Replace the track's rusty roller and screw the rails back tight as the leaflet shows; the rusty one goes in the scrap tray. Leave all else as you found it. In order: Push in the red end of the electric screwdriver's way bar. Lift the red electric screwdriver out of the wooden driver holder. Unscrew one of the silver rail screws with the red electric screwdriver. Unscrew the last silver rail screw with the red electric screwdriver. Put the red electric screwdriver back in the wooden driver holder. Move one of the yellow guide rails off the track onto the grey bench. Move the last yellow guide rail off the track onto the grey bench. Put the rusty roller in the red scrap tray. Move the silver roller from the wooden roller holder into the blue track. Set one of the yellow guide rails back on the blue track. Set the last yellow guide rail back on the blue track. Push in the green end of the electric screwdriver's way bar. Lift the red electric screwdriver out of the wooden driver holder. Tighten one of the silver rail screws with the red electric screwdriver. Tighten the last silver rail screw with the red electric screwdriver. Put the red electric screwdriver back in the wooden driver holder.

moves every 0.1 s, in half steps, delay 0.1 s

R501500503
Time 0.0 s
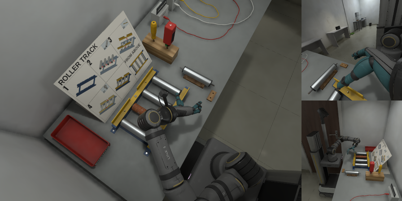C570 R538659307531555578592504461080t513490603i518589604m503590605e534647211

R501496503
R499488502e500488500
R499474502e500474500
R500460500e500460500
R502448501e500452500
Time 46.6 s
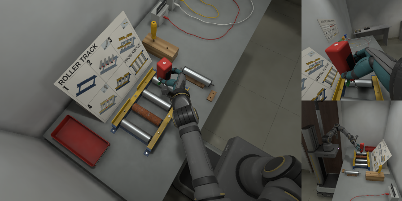C570 R515641328438553558569502572037t514512606i519561606m503561606e544596207

R519484634503482503500
R522484633501484503500
R524484633501486503500
R524484632501486503500
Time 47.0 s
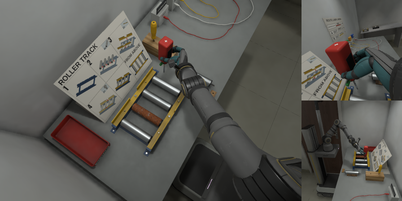C570 R517640350432552551561502579037t514512606i519561606m503562606e551578239

R524486632501486503500
R524486627501486503500
R524490621499488502500
R521494602499490502500
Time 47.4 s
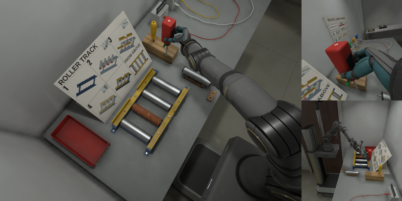C570 R521638373428552546554501584037t514512606i519561606m503562606e561578263

R518502580
R513512550501496503500
R507522526
R501522509
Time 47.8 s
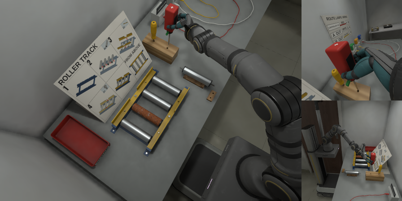C570 R524639388425552542550502586037t514512606i519561606m503562606e570584278

R499518502
hold
R500502500
hold
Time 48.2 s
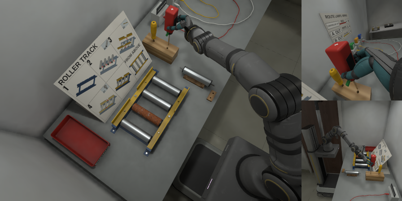C570 R524642389425551542550502587037t514512606i519561606m503562606e570585279

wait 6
R499496497
hold
hold
R501498498
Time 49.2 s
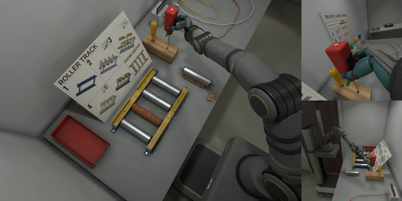C570 R524642389425551542550502587037t514512606i519561606m503562606e569585279

hold
hold
R499508497
R497518497
R497526497
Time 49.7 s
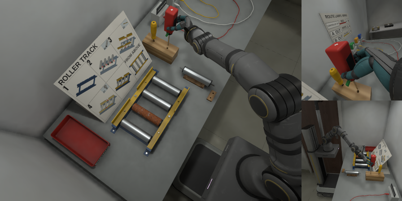C570 R524643389425551542550502587037t514512606i519561606m503562606e569585279

R499526497
R501524498
R501520498
R500514500
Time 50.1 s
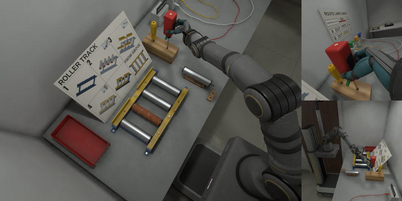C570 R524648388425551542550502587037t514512606i519561606m503562606e568587280

hold
hold
hold
R503514499
R504532500
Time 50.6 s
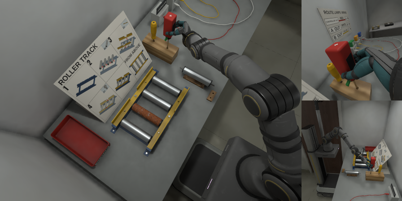C570 R524649388425551542550502587037t514512606i519561606m503562606e568588281

R504550500499500502500e491524513
R506556500e492528516
R504552500500500504500e492528516
R504544500
